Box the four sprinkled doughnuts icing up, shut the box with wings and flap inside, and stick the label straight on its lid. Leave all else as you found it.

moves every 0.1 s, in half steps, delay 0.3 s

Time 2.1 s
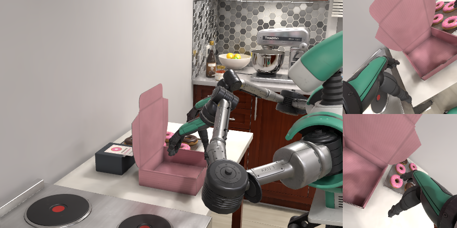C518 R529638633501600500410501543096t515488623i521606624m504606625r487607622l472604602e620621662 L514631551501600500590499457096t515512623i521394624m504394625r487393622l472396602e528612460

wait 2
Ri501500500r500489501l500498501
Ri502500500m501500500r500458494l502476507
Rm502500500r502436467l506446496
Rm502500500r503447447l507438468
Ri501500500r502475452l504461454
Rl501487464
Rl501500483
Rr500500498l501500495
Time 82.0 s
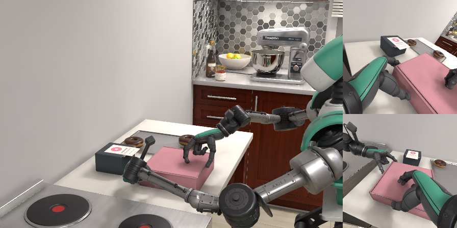C518 R521654584475584451407493535060t515510624i524584625m506584625r490540566l478539560e615637658 L479661575553562559574500433090t515506625i524401625m506401626r490460566l478461559e541638484

R485464504516506509500t500511500i500488500m500488500e476480496 L488498502i499501501
R467460510522508514500t500510500i500489500m500488500 L482496501i499500500
R441470520526510516500t500509500m500495500 L478478486i500499500
R420486529530512517500t500508500m500495500 L477460468i500499499
R407494534532514518500t500503500i500497500m500497500 L484446452497502503500
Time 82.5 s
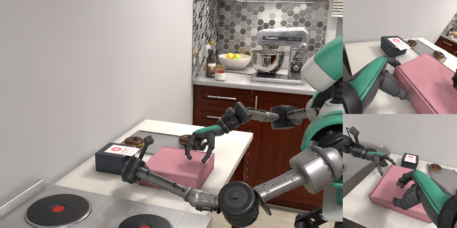C518 R517647586467587463409482538029t515524624i524568625m506567626r490540566l478539560e610634657 L477660575553561559574500433090t515506625i523402626m506401626r490460566l478461559e540637486

R405498533531514520500i499500500m500498499e454488470 L497442446496504505500
R404496535531514520500t500505499i499497500m500496499r500500499l501501499 L518444449492508508500i500499500
R406498536533514521500t500501500i500501500m500499500r499500500l501500500 L536448452489510510500
R404498535533514521500t500506498i500498499m500497499r500500499l500500499 L547452457488512512500
R406500536533514521500t500499500i501499500m500501500r500500501l500500501e456490455 L546456459488512512500
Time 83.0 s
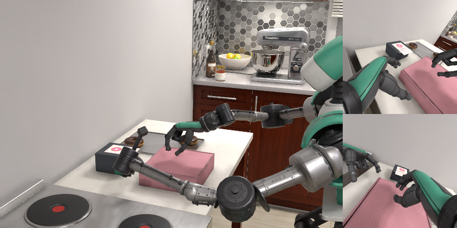C518 R495646595453587489417460540020t515529624i523565625m506564625r490540566l479539559e598631650 L475649564552565555573500431090t515506625i524401625m506401626r490460566l478461559e539632480

R411498534529512519500e461488455 L541462465489512510500
R422498530525510517500i500500501m500502501e464490456 L532470472490510509500
R443500521518508514500 L523480482493508506500
R464500513513504510500 L516488489
R484500506507502505500
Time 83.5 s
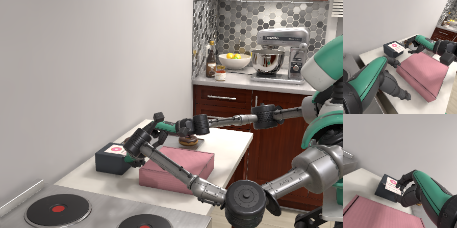C518 R471645605440578517429439535017t515531624i524563625m506563625r490540566l479539560e588629638 L485639554549575543566500425091t515506625i524400626m506401626r490460566l478461559e542628468

hold
hold
R500500500
hold
R500506500
R498512499
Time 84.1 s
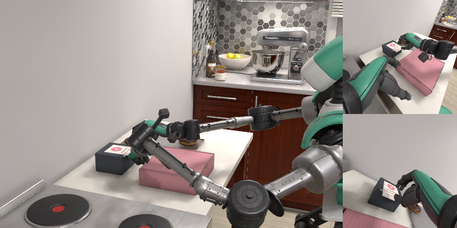C518 R466645607437575523433434533018t515531624i524563626m506564625r490540566l479539560e585629635 L487637553549576542564500423091t515506625i524400626m506401626r490460566l478461559e542628467

R497522501
R497530503499500502500
R494534504
R490530502
R488518503
R484504506
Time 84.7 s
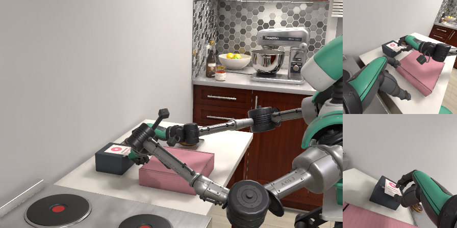C518 R466650607437574522433433533018t515531624i524563626m506564625r490540566l479539560e586631634 L487637553549576542564500423091t515506625i524400626m506401626r490460566l478461559e542628467

R487496505
R492498503
hold
hold
R500498500
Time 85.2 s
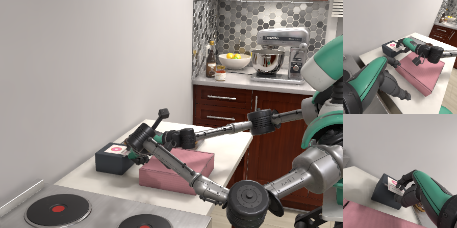C518 R462653608437574522433433533018t515531624i524563626m506564625r490540566l479539560e584632631 L487637553549576542564500423091t515506625i524400626m506401626r490460566l478461559e542628467

hold
Rt500501500i500497500m500497500
Rt500504500i500495500m500495500
Ri500494500m500495500
Ri500494500m500495500
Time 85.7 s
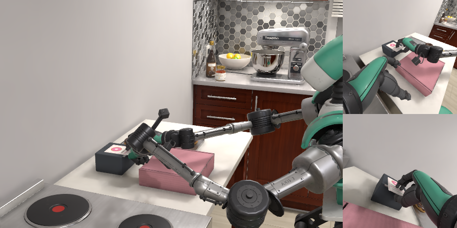C518 R462653608437574522433433533018t515531624i524563626m506564625r490540566l479539560e584632631 L487637553549576542564500423091t515506625i524400626m506401626r490460566l478461559e542628467

Rt500503501i500494500m500495500
Ri500494500m500500499
Rt500505500i500497499m500500499
Rt500503499i500497499m500498499
Rt500508497i499495498m500495499r500500499l500500499
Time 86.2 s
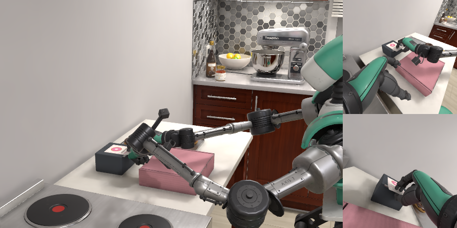C518 R462653608437574522433433533009t515533625i524556626m506558626r490540566l479539560e584632631 L487637553549576542564500423091t515506625i524400626m506401626r490460566l478461559e542628467

Rt500509497i498493498m500494499r500500497l500500497
Rt500508498
Rt500505499r500500497
R499504502m499494498r500500497l501501498
Rt500505498i499493497m499494497l501501498
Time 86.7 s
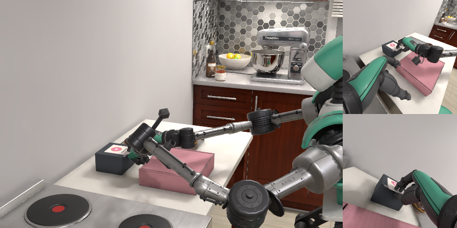C518 R462652608436574522434433533003t516538624i524554626m507557626r490540565l478539558e584631631 L487637553549576542564500423091t515506625i524400626m506401626r490460566l478461559e542628467

Rt500506498r500501497l501501498
R499504502t501507497i498493497m500493496l500500498
Rt501508497i498492497r500501498l500500498
Rt501509497m500492496r500501498l500500498
R502502501r500501498l500501498
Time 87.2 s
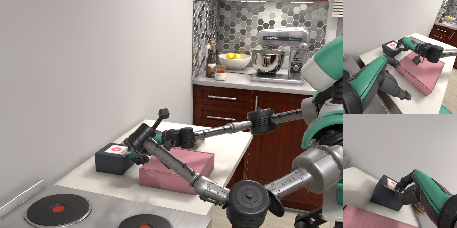C518 R462652608436574522434433533001t515539623i524553626m506556625r490541561l479540555e584631631 L487637553549576542564500423091t515506625i524400626m506401626r490460566l478461559e542628467

R503500499r500501498
R505492498i498491496r499501498l500501499e499490506 L500498500
R511466496l500501499
R520438493
R533414490t500509497i498494498r500501499
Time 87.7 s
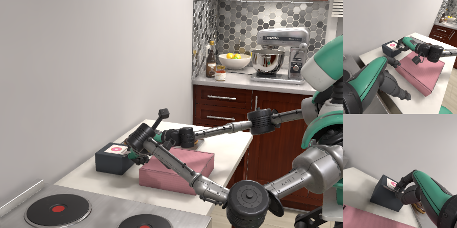C518 R462652609436574522434433533000t516540623i524553626m507555625r490542557l478541552e584631631 L487637553549576542564500423091t515506625i524400626m506401626r490460566l478461559e542628467

R545410487i498495498m499496498e508470532
R570430478e518480540
R594458473501502498500e528496542
R609480469e532510538
R613490466501504498500e530512532
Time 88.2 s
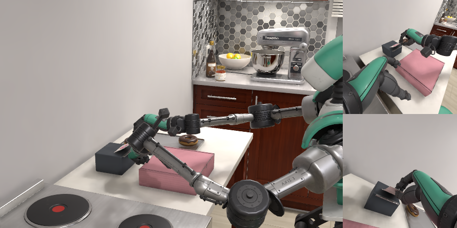C518 R470635606436574522434433533000t515540623i523550624m506553623r490543556l478542551e587625639 L487637553549576542564500423091t515506625i524400626m506401626r490460566l478461559e542628467

R606500465e525514524
R595506467e521514518
R569508475e515512511
R544508484e507508505
R519504491
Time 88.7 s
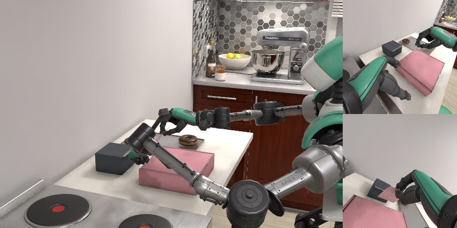C518 R496631598437574524434433534000t515540623i523550624m506553623r490543556l478542551e594628647 L487637553549576542564500423091t515506625i524400626m506401626r490460566l478461559e542628467

hold
hold
hold
R504506500499502502500 L503502508
R507514499499504502500 L506506516
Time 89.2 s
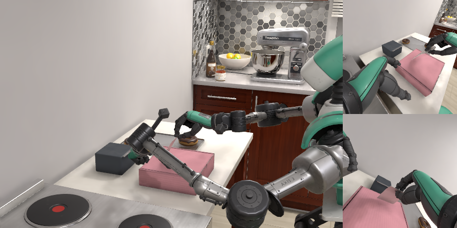C518 R504632595438574524434433534000t515540623i523550624m506553623r490543556l478542551e595629647 L487637553549576542564500423091t515506625i524400626m506401626r490460566l478461559e542628467

R512526497 L513514532
R516538494 L517520546499502502500e496504514
R521546492 L523528562
R521548492 L525530569
R521546492 L523538564
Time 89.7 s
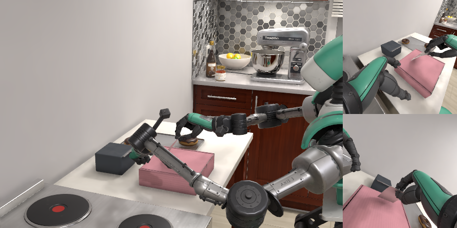C518 R506636595438574525435433536000t515540623i523550624m506553623r490543556l478542551e596632647 L489639557550576541564500423091t515506625i524400626m506401626r490460566l478461559e542629469

R518540494 L515540546500500500500
R515534496e508508501 L508538523
R511528494 L503532508
R508516497 L500522500
R505512498 L500514500
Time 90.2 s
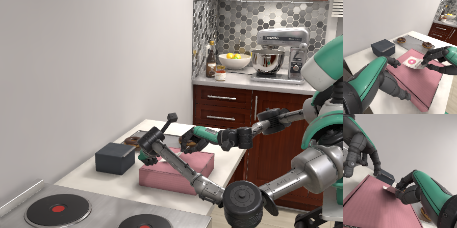C518 R511647593437574524435433536000t515540623i523550624m506553623r490543556l478542551e599637647 L494648572550577540563500423091t515506625i524400626m506401626r490460566l478461559e541633474

hold
hold
hold
L501502498
L501506498
